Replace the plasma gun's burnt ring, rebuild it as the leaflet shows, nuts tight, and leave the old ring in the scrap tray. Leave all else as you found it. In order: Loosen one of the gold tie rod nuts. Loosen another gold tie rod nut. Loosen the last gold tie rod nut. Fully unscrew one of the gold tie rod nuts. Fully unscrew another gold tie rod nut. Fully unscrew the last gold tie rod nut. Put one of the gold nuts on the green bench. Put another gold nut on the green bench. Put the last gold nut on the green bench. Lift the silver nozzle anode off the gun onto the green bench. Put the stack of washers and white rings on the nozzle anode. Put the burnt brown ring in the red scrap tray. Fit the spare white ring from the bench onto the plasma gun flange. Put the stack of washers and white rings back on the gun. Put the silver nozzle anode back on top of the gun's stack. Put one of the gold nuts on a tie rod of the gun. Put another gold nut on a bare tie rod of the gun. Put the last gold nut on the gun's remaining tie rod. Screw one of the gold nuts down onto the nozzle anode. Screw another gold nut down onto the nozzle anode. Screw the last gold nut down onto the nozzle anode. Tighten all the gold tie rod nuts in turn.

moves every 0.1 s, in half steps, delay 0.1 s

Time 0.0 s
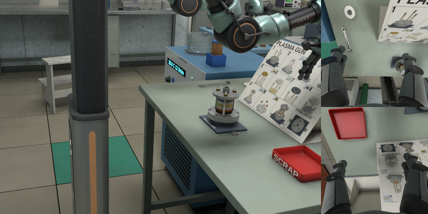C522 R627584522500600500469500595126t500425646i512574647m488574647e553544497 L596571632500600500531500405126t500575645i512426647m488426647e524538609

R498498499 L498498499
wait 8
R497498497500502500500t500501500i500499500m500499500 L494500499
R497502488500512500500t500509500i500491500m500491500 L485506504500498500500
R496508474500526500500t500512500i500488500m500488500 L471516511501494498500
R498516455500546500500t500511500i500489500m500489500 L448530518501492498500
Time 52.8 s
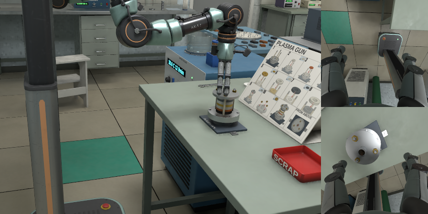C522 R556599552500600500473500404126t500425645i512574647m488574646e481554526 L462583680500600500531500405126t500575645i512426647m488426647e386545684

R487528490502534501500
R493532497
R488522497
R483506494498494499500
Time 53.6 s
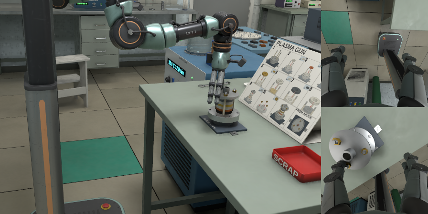C522 R557605549500600501487501401126t500422644i512574647m488574646e482553526 L462583680500600500531500405126t500575645i512426647m488426647e386545684

R540500509500402500500t500504502
R538498513500404500500t500505503
R536498516498404499500t500506503
R537498521499406497500t500507503
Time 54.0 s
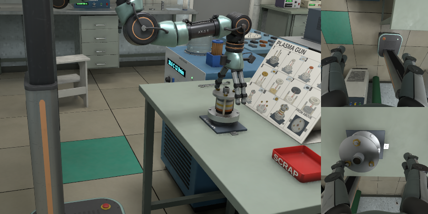C522 R567605552499600501554501416126t500421644i512574647m488574646e491550532 L462583681500600500531500405126t500575645i512426647m488426647e385545684

R536500527499406497500t500508503
R535500533498406499500t500509503
R534498542498402499500
R527498536501418498500t500510504
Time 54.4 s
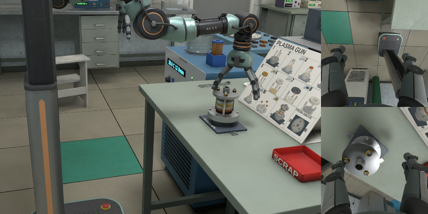C522 R573606559499600500596501471126t500421644i512574647m488574646e498546540 L462583680500600500531500405126t500575645i512426647m488426647e386545684

R512498483502492496500t500511504
R491498432499568497500t500512504
R450500436499600497500t500510504
R415500469501604498500t500505502
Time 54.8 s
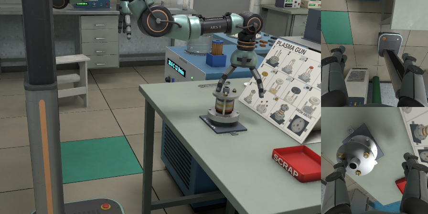C522 R574605554499600500592501462126t500430647i512574647m488574646e494548533 L462583681500600500531500405126t500575645i512426647m488426647e386545684

R428502505500606500500t500501501
R469502525497612501500t500498500
R497502503498612499500t500496499
R498502462498610499500t500496499
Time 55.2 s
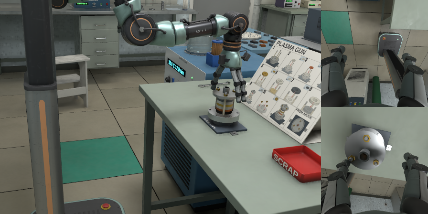C522 R562605555500600501536501407126t500431648i512574647m488574646e487552532 L462583680500600500531500405126t500575645i512426647m488426647e386545684

R467500457500606500500t500497498
R426502480500602500500
R439500494500550500500t500500499
R495498498499472502500
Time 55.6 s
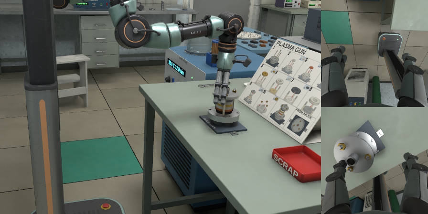C522 R554606549500600501463501407126t500424645i512574647m488574646e477554524 L463583680499600500531500405126t500575645i512426647m488426647e385545684

R532500501499422502500
R541502505497406501500t500503502
R541500507497404501500t500504502
R537498510500402500500
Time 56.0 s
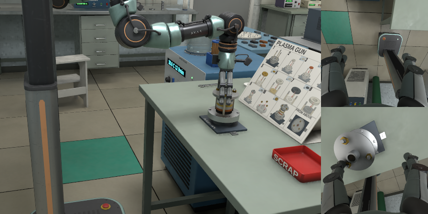C522 R561606550500600501514501401126t500422644i512574647m488574646e486552528 L463583681499600500531500405126t500575645i512426647m488426647e386545684

R535500514500402500500t500505502
R534500517498404499500t500506503
R536498523498404499500t500507503
R538500532499402497500t500508504
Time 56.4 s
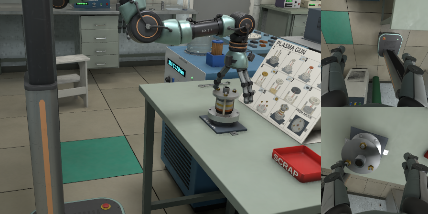C522 R569605554499600501575501434126t500421644i512574647m488574646e494549535 L462583680500600500531500405126t500575645i512426647m488426647e385545684

R535500540499404497500t500509504
R530498546501406498500t500510504
R518498508501456498500t500512505
R501498444499540497500t500513505
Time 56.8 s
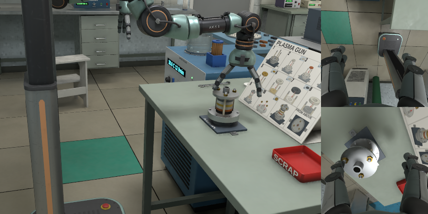C522 R575606562499600501599502489126t500420643i512574647m488574646e499546541 L462583680500600500531500405126t500575645i512426647m488426647e386545684

R467500426499592497500t500513505
R427500458501602498500t500508502
R417502494500604500500t500504501
R451502522498608499500t500499500
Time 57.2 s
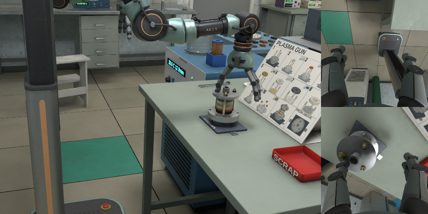C522 R569605552500600501582501443125t500432648i512574647m488574646e492550532 L463583680499600500531500405126t500575645i512426647m488426647e386545684

R486502518497612501500t500497499
R501502478500612500500t500495499
R481502454498608499500t500496498
R439502470500604500500t500497499
